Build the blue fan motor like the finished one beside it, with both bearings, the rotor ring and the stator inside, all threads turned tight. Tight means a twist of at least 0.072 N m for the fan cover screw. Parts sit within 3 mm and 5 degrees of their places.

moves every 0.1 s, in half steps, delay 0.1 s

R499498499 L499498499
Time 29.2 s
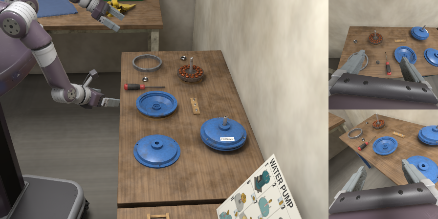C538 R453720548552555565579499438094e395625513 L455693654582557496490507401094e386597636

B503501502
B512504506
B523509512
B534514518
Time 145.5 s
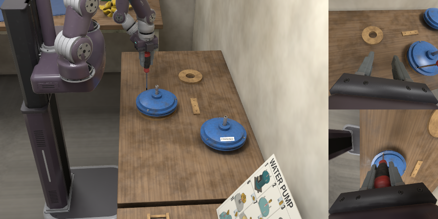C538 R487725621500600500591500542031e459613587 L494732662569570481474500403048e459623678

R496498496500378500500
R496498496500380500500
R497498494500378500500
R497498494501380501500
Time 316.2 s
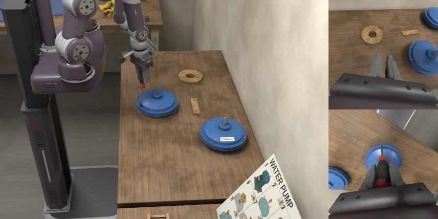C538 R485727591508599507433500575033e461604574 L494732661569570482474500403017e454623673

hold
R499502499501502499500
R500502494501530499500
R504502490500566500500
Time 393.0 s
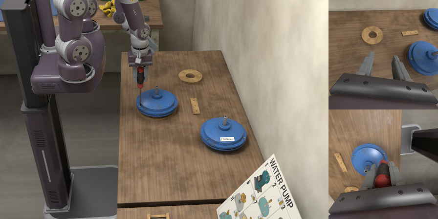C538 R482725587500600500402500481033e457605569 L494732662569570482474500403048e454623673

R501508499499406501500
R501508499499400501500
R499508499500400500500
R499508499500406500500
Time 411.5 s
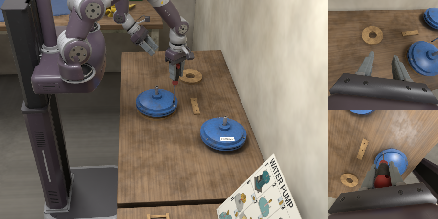C538 R519719589500600500428500430033e474612569 L494732662569570482474500403048e454623673

R398476511501444501500
R394490513501448501500
R396502514500448503500
R403510513500452503500
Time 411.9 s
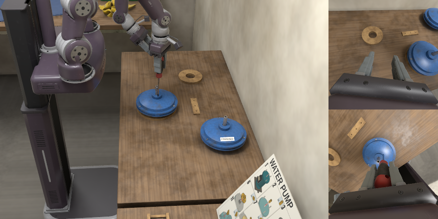C538 R500714592501600500460501408033e460603568 L494732662569570482474500403048e454623673

R432522508500464503500
R466532501501476501500
R490526499
R499510499500496500500
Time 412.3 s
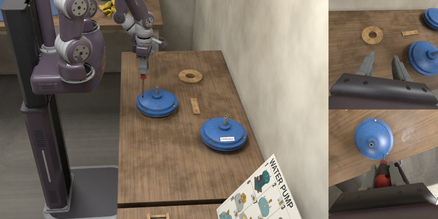C538 R485718593500600500487500401033e455603570 L494732662569570482474500403048e454623673

hold
hold
R490506488
R484514476
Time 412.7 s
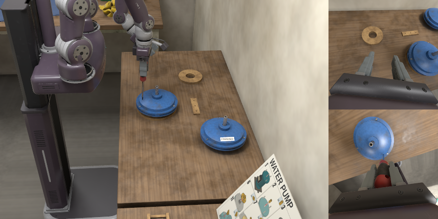C538 R485720594500600500489500401033e456603571 L494732662569570482474500403048e454623673

R484518474
R488518478
R491518486
R496514493
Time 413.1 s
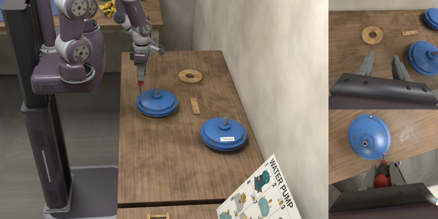C538 R483723589500600500489500401033e457604570 L494732662569570482474500403048e454623673

R499506499
R499502499
hold
hold
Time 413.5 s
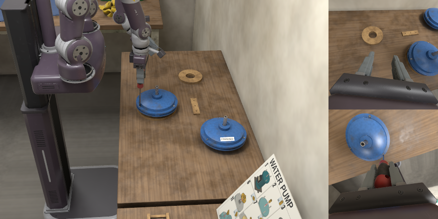C538 R483725589500600500489500401033e458606570 L494732662569570482474500403048e454623673

R497502497
R497502497
R497502497
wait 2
R497502494499540501500
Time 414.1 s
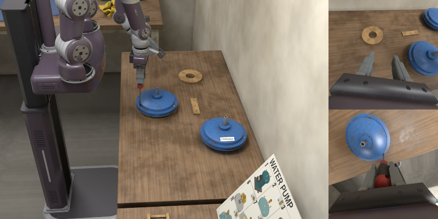C538 R483726589500600500489500401033e458606570 L494732662569570482474500403048e454623673

R496502493499578501500
R493502493500594500500
R491502492500596500500
R491502495499594501500
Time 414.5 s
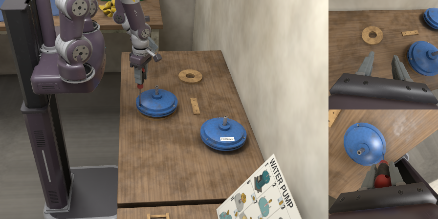C538 R482726588500600500446500416033e458606570 L494732662569570482474500403048e454623673

R490502496499598501500
R491502497500596503500
R491502497501590501500
R493502499501558501500
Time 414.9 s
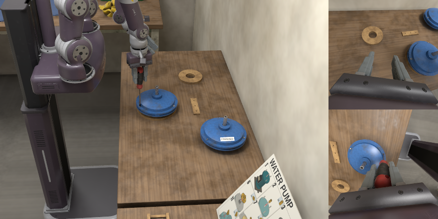C538 R481726587501600500408501461033e457605570 L494732662569570482474500403048e454623673

R496502499501524501500
hold
hold
R494502500500530503500
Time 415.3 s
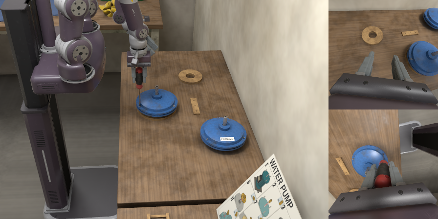C538 R480726587501600500400501493033e457605570 L494732662569570482474500403048e454623673

R494502500499552501500
R494502500501540501500
R496502499501516501500
hold
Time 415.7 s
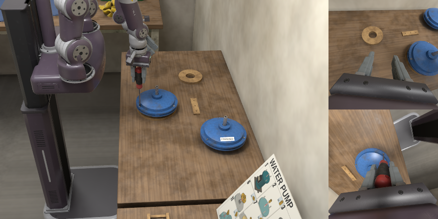C538 R480726587501600499401501515033e457605570 L494732662569570482474500403048e454623673

hold
R497502497501490501500
R497502497501480501500
R497494497
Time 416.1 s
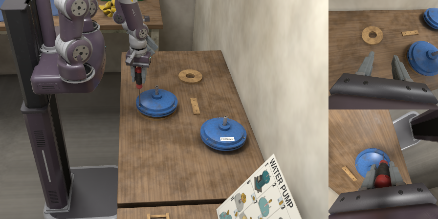C538 R480726587500600500401500515033e457605570 L494732662569570482474500403048e454623673

R497488500499494501500
hold
R499494499
hold
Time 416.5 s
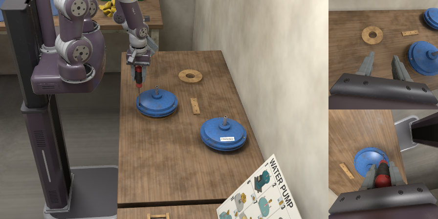C538 R480724587500600500400500508033e456604569 L494732662569570482474500403048e454623673

hold
R501476501501488499500
R505454510501474499500
R519448535500458500500
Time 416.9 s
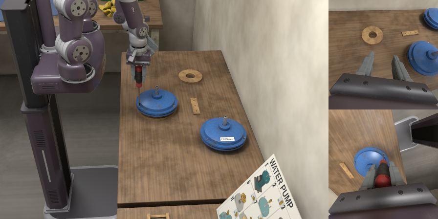C538 R480722587500600500400500505033e455603568 L494732662569570482474500403048e454623673

R536456561499448501500
R547474578501448501500
R552492585503450500500
R552502588501452499500
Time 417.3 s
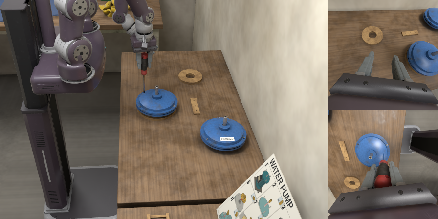C538 R487714599499600499404499471033e454602571 L494732662569570482474500403048e454623673

R546510579501454499500
R530522550503466500500
R512532519503480500500
R501524501501490499500
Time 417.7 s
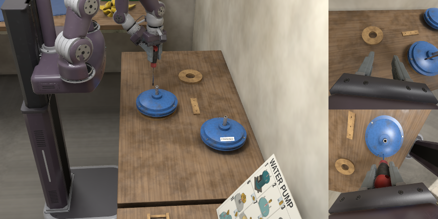C538 R496715614499600499417499444033e461609581 L494732662569570482474500403048e454623673

hold
R497500497501500499500
hold
hold
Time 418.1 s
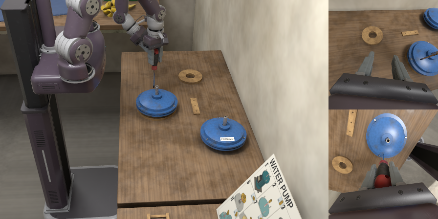C538 R496719615500600500421500439033e462611583 L494732662569570482474500403048e454623673

R506506511
R513514521
R513520524
R510520521
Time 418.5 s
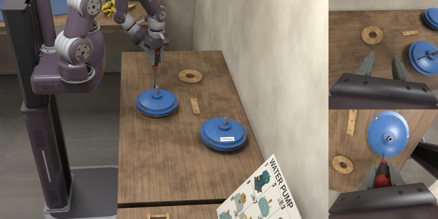C538 R498721618500600500421499439033e464613585 L494732662569570482474500403048e454623673

R506518511
R500514500
R497508497
hold
